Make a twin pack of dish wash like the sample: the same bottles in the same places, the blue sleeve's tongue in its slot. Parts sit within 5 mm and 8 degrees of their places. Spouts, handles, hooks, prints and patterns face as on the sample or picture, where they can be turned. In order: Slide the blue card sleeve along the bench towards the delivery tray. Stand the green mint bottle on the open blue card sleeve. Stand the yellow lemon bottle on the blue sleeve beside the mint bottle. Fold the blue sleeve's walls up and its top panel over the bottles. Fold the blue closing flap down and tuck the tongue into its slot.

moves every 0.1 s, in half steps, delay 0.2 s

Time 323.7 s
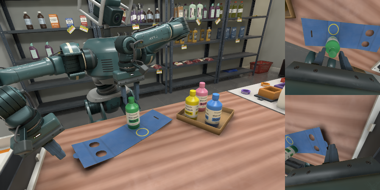C524 R435585335523595520428530438000e362533370 L485568387500600500416500446046e540504437

L500496500
L500486500
L506470501500498500500
L517450503500494500500
L531442504500488500504
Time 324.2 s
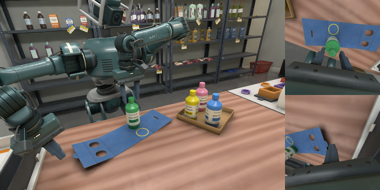C524 R435585335523595520428530438000e362533370 L485566388500600500416500446046e540503437

L554454506500480500500
L573472508500472500500e540484541
L586486512500468500500e546490546
L590490513500466500500e548496548
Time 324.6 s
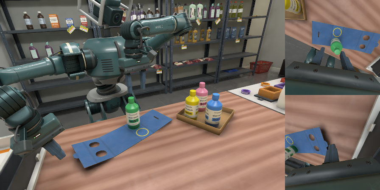C524 R435585335523595520428530438000e362533370 L493556389500600500422500437050e544499442

L590494513502466500500e546502546
L592494511502466500500e541502545
L592494511500466500500e537502546
L592492511500466500500e535502546
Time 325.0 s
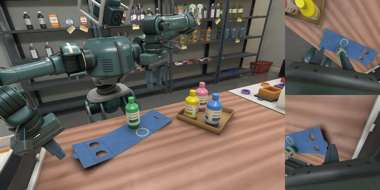C524 R435585335523595520428530438000e362534370 L514554392500600500442500419050e555498454

L592492513500466500500e531504543
L592494511500466500500e528506541
L590496511500466500500e526506538
L581502511500468498500
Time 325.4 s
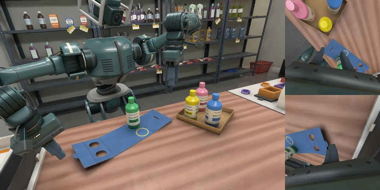C524 R435585335523595520428530438000e362533370 L531553394500600500461500408050e561499461

L567512510500474498500
L550520507500482500500
L529522505502490500500
L513518502
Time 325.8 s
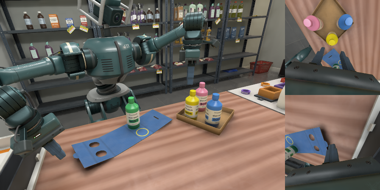C524 R435585335523595520428530438000e362533370 L546554396500600500481500402050e566501468

L502508500500498500500
hold
L500500500
hold
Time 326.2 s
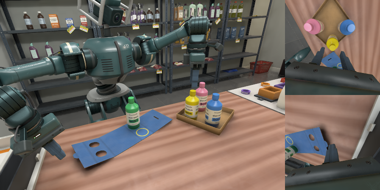C524 R435585335523595520427530438000e362533370 L549557397500600500484500401050e567503469

L500504500
L500510500
L500522500
L500532500
L500538500
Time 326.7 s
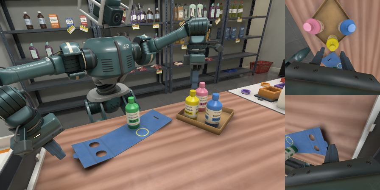C524 R435585335523595520428530438000e362533370 L549559397500600500484500401050e567504469

L500536500
L500530500
L500520500
L500512500
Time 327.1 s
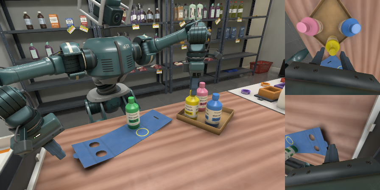C524 R435585335523595520428530438000e362533370 L549566397500600500484500401050e568507469

hold
hold
L500500500500500500469
Le496492501
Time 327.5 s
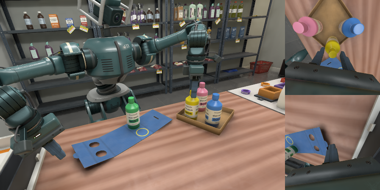C524 R435585335523595520428530438000e362533370 L549568397500600500484500401050e569508469

hold
hold
hold
hold
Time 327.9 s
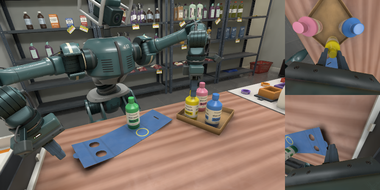C524 R435585335523595520428530438000e362534370 L549568397500600500484500401023e568507469

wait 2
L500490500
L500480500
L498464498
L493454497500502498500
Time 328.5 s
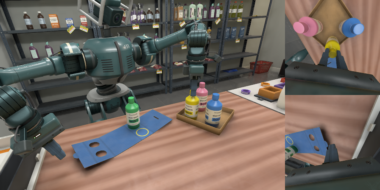C524 R435585335523595520427530438000e362534370 L549567397500600500484500401023e568507469

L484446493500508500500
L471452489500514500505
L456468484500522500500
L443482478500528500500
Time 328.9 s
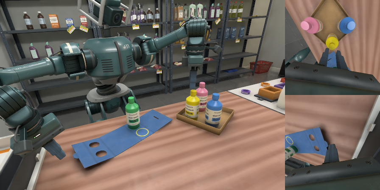C524 R435585335523595520427530438000e362534370 L546556395500600500479500402019e566502468

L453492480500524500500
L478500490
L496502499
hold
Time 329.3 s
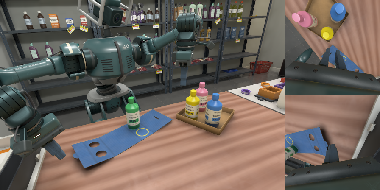C524 R435585335523595520428530438000e362534370 L538554392500600500465500406019e563501462

hold
L511498504500496500531
L522496510500492500500
L540494517500484500500
L549496521500480500500
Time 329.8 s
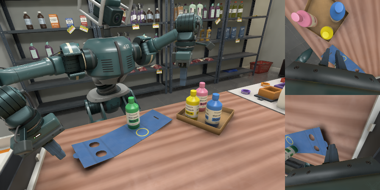C524 R435585335523595520428530438000e362534370 L538554392500600500466500406019e563501463

L547506522500480500500
L536516518500486500500
L522520510500492500500
L511518504
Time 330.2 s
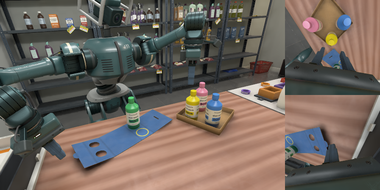C524 R435585335523595520428530438000e362534370 L547554396500600500477500403050e566502468

L504510501
hold
hold
hold
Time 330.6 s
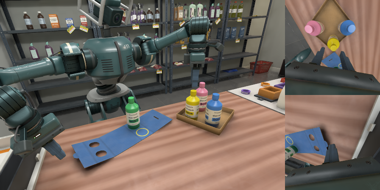C524 R435585335523595520427530438000e362534370 L550557397500600500481500402050e568504470

L498508498
L497518496
L499530496
L499536496e501508496
L500538498
